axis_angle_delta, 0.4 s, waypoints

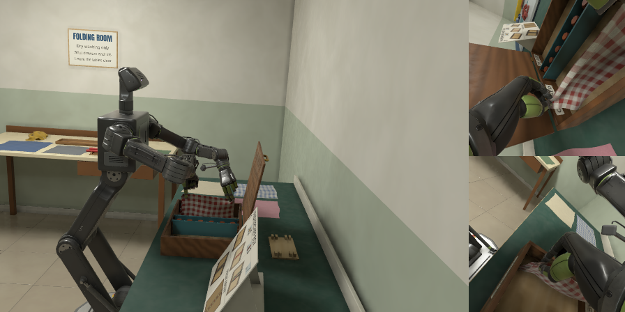R 312 21 128, 1 0 -100, 0 100 0, 0, tips 15 32 124, 18 46 124, 6 45 63, -10 43 56, -22 42 51. L 529 27 128, 43 0 -90, 0 100 0, 0, tips 17 -51 122, 24 -64 125, 6 -59 125, -10 -43 56, -22 -42 50. Base. Camera 513 -1852 777, 1 97 -23, 100 1 6

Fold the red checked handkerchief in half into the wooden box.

right position: 0.0 -2.7 -2.7; rotation: -0.96 0.15 0.22 0.1; thumb: 0.2 1.8 -0.6; index: 0.3 -1.6 -0.8; middle: 0.0 0.0 0.0; ring: 0.0 0.0 0.0; little: 0.1 -0.1 0.0
left position: 0.0 -2.7 -2.7; rotation: -0.78 -0.55 0.30 0.1; thumb: 0.0 -0.7 -0.3; index: -0.1 0.5 -0.1; middle: 0.0 0.6 -0.3; ring: -0.1 0.0 0.0; little: 0.0 0.0 0.0
base: 0.0 0.0 0.0
